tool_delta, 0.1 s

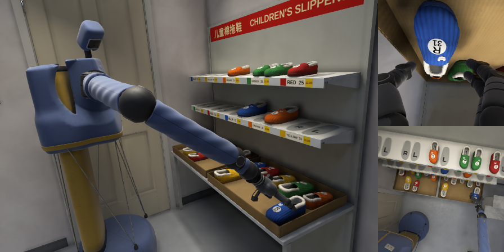R 362 637 944, 61 74 26, -39 0 92, 109, tips 0 -67 177, 15 65 178, -15 65 178. Base. Camera 729, -2 26 97, 100 9 0

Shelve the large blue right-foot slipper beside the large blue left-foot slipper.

R507492473500500500499i500500500m500500500 B500500500
